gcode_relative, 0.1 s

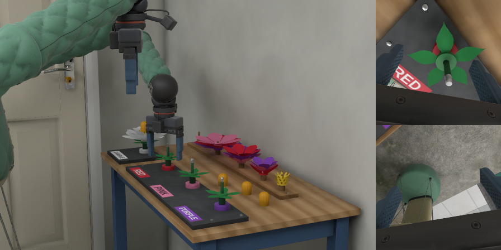R 547 -372 362, 0 0 -100, 0 -100 0, 110. L 617 167 59, 0 0 -100, 83 -56 0, 93. Camera 612 -1721 565, 4 98 -21, 100 -4 -1

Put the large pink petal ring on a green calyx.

T2 G91 G1 X0.2 Y0.6 Z4.3 A0.0 B0.0 C-0.3 S99.3
